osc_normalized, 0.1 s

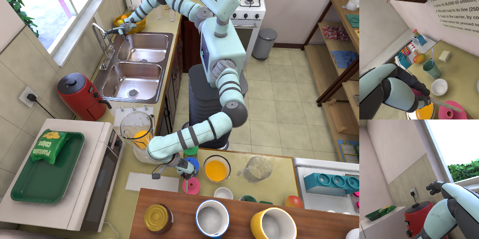R 585 -261 1274, 0 98 -19, 94 7 35, 81, tips 13 -31 89, 18 110 90, 3 110 91. L 271 647 1247, 3 13 -99, 97 -25 0, 1, tips 13 -31 105, 20 -42 105, 5 -47 106. Base. Camera 289 850 2026, -3 -52 -85, -99 13 -5

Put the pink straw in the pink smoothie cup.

[0.002, 0.000, -0.001, 0.000, 0.000, 0.000, -1.00, 0.000, 0.000, 0.000, 0.000, 0.000, 0.000, 0.000, 0.000, 0.000, -0.014, -0.004, -0.012, -0.027, -0.007, 0.000, 1.00, 0.000, 0.000, 0.000, 0.000, 0.000, 0.000, 0.000, 0.000, 0.000, 0.000, 0.000, 0.000]
